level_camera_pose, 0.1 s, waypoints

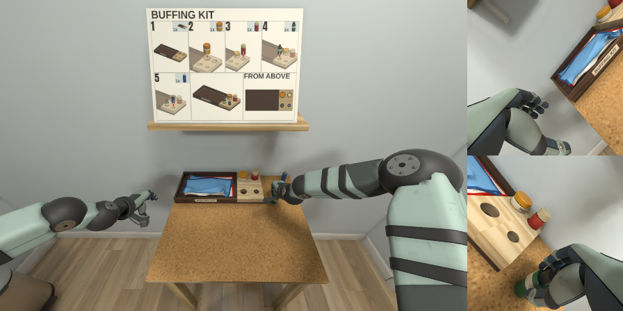R 186 581 446, 0 99 13, 0 -13 99, 33, tips 12 15 105, 17 61 105, 3 61 106, -11 62 102. L -308 511 336, 1 98 18, -1 18 -98, 60, tips 13 -3 105, 18 -75 106, 3 -75 106, -11 -75 102. Base. Head 0 38. Camera 634, 0 62 79, 100 0 0
R546645361500599513500487599033t500500500i500500500m500500500r500500500 L423628334501598518499518402060t500500500i500500500m500500500r500500500 B500500500 E500500

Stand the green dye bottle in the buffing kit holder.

R546646362501599514500486599021t500506500i500493500m500492500r500493500 L423628334501598518499518402059t500499500 B501500499 E495504
